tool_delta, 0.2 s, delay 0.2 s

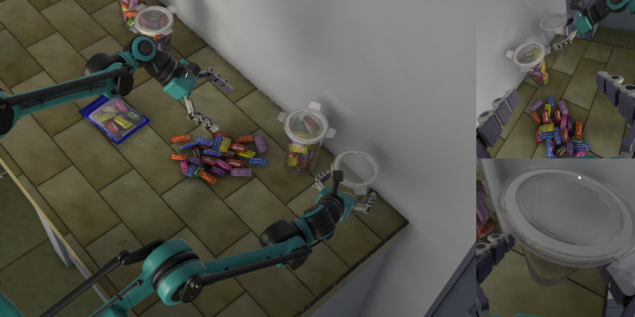R 320 1439 913, 45 51 73, 85 0 -52, 116. L -11 1258 1016, 79 59 -20, -25 0 -97, 116. Camera 1549, 1 82 57, 100 -2 0

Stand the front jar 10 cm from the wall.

R501501462500500500500 L500499501
